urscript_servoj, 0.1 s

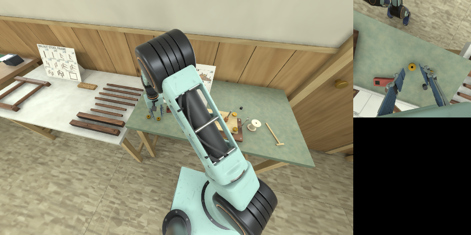R joints -57 47 -13 91 13 44 -2, 398 402 54, 0 -1 -100, -64 77 -1, 49. Torso joints 387. Base. Camera -11 155 692, 55 16 -82, 27 -96 0
servoj([-0.9879, 0.8202, -0.2244, 1.5807, 0.2291, 0.7760, -0.0290])
rq_move(164)
set_torso([0.387])
set_base([0.000, 0.000, 0.0000])

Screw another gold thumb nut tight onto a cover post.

servoj([-0.9803, 0.8358, -0.2161, 1.5962, 0.2388, 0.7328, -0.0315])
